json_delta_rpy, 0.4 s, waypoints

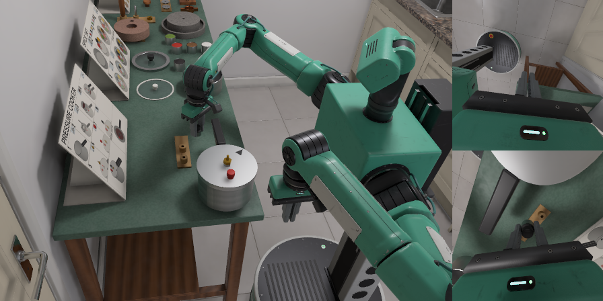R 522 -248 998, -1 0 -100, 69 73 0, 27. L 353 250 1143, -1 0 -100, 100 4 -1, 5. Camera 622 800 1874, -14 -72 -68, -99 14 6

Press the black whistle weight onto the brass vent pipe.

{"right": {"position": {"x": -55.4, "y": 107.9, "z": 52.6}, "rotation": {"roll": 0.0, "pitch": 0.1, "yaw": 0.5}, "grip": 0.00}, "left": {"position": {"x": 0.0, "y": 0.3, "z": 0.0}, "grip": 0.07}}
